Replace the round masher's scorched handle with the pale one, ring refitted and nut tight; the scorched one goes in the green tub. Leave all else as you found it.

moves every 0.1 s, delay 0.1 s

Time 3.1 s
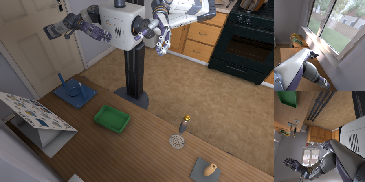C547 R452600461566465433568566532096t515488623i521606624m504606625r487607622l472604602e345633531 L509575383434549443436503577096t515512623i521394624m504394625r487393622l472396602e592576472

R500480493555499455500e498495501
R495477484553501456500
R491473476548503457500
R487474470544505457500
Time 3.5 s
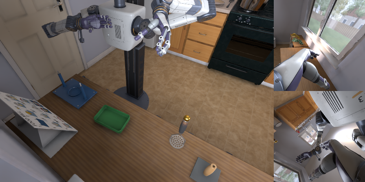C547 R450592456548489413584475549096t515488623i521606624m504606625r487607622l472604602e344628529 L509575383434549443436503577096t515512623i521394624m504394625r487393622l472396602e592577472

R484481467542506458500
R480488465542507458500e501487491
R477495465541508459500e501484492
R475503465539510460500e500485493
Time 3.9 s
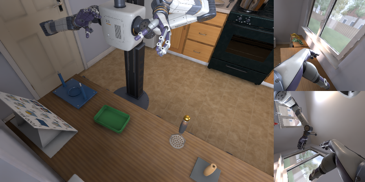C547 R442586441542518411548412505096t515488623i521606624m504606625r487607622l472604602e345622526 L509575383434549443436503577096t515512623i521394624m504394625r487393622l472396602e592576472

R474510468537512461500e502485492
R473516471535514463500e502487492
R472521474532516465500e503485492
R472525479530518467500e503484492
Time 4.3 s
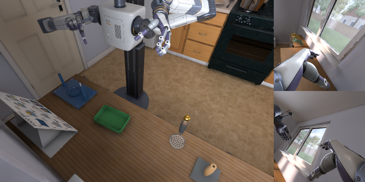C547 R431592429544539419490413452096t515488623i521606624m504606625r487607622l472604602e345616523 L509575383434549443436503577096t515512623i521394624m504394625r487393622l472396602e592576472

R472527485527519471500e502484494
R472529490525520474500e501486495
R474528495522520477500e503485496
R476526499519520479500e502486496
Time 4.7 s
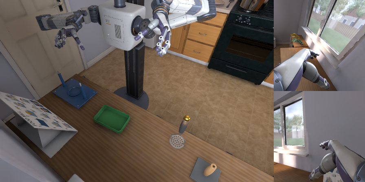C547 R419604423542551424442450435096t515488623i521606624m504606625r487607622l472604602e346610521 L509575383434549443436503577096t515512623i521394624m504394625r487393622l472396602e592577472

R480520501515519482500e503486495
R484514502512517484500e504486494
R486513504510516486500e503490495
R487510504508514488500e503491496
